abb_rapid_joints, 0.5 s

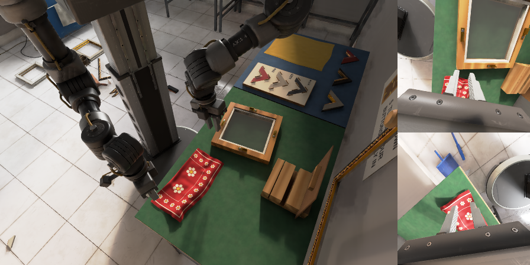R joints -8 -3 7 104 -26 -86 -67, 384 -245 77, 16 4 -99, -98 9 -16, 30. L joints 61 -2 -121 99 -74 -44 124, 332 56 100, 21 7 -97, 93 29 22, 22. Torso joints 917. Base. Camera 695 -268 741, -48 34 -81, 63 77 -5
T_ROB_R: MoveAbsJ [-8.4,-2.8,7.3,104.1,-25.7,-86.0,-66.7], vmax, fine, tool0;
T_ROB_R: g_MoveTo 30.0;
T_ROB_L: MoveAbsJ [61.4,-1.9,-120.9,98.8,-73.7,-43.5,124.3], vmax, fine, tool0;
T_ROB_L: g_MoveTo 22.4;
Set_torso [917.4];
Set_base [0.0,0.0,0.0];

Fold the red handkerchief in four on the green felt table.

T_ROB_R: MoveAbsJ [-8.9,-1.2,7.9,102.6,-33.7,-84.4,-76.4], vmax, fine, tool0;
T_ROB_R: g_MoveTo 27.0;
T_ROB_L: MoveAbsJ [58.6,-10.0,-121.3,87.3,-70.0,-41.0,117.1], vmax, fine, tool0;
T_ROB_L: g_MoveTo 25.4;
Set_torso [916.4];
